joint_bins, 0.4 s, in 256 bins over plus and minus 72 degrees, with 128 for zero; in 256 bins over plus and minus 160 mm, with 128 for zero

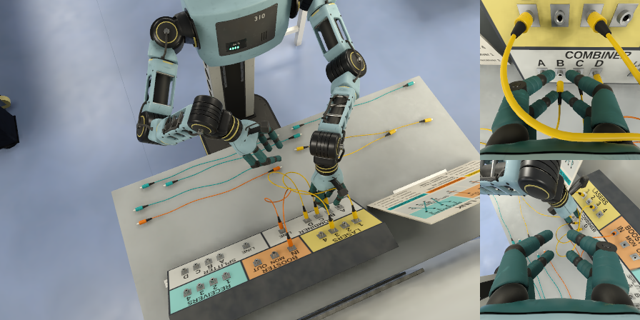R joints 60 31 -24 106 76 -96 83, 525 -99 299, 35 61 -71, 87 -50 0, 19, tips 19 -18 131, 19 18 131, -19 18 131, -19 -18 131. L joints 72 5 -60 60 39 -86 135, 658 38 114, 44 2 -90, 1 -100 -2, 14, tips 19 15 131, 19 -15 131, -19 -10 130, -19 10 130. Torso joints 639. Base. Camera 827 -285 1075, -37 12 -92, 37 93 -3

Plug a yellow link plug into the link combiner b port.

128 128 128 128 128 128 128 43 128 128 128 128 128 128 128 128 128 128 128 128 129 125 128 120 128 133 125 32 128 128 128 128 128 128 128 128 128 128 128 128 128 128 128 128
